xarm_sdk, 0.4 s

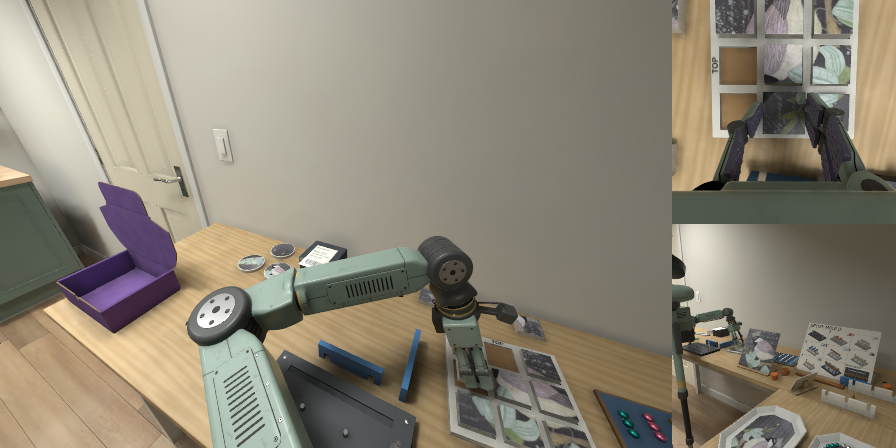R 623 -66 58, 6 -41 -91, -99 -15 0, 55. Base. Camera 237 42 527, 78 41 -47, 46 -89 0
arm.set_servo_cartesian([622.7, -65.5, 58.5, -179.7, -24.6, -81.7])
arm.set_gripper_position(390)
base.move(0.0, 0.0, 0.0)

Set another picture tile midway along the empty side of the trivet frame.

arm.set_servo_cartesian([624.2, -66.1, 43.5, -179.7, -24.6, -81.7])
arm.set_gripper_position(327)
